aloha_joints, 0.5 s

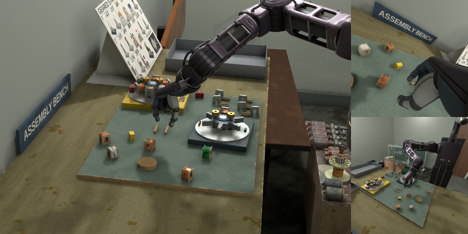R joints 96 45 -113 105 49 -68 103, 557 -181 83, 4 9 -100, 89 -45 0, 20, tips 13 16 104, 13 62 105, 6 36 62, -9 34 55, -18 33 50. Torso joints 672. Base. Camera 245 1136 734, 19 -88 -43, -97 -22 3
[1.674, 0.781, -1.974, 1.838, 0.856, -1.194, 1.798, 0.25, 0.013, 0.016, 0.104, 0.013, 0.062, 0.105, 0.006, 0.036, 0.062, -0.009, 0.034, 0.055, -0.018, 0.033, 0.050, 0.672, 0.000, 0.000, 0.000]

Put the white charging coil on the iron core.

[1.558, 0.368, -1.900, 1.299, 0.950, -1.239, 1.939, 0.25, 0.013, 0.016, 0.104, 0.013, 0.062, 0.105, 0.006, 0.036, 0.062, -0.009, 0.034, 0.055, -0.018, 0.033, 0.050, 0.673, 0.000, 0.000, 0.000]
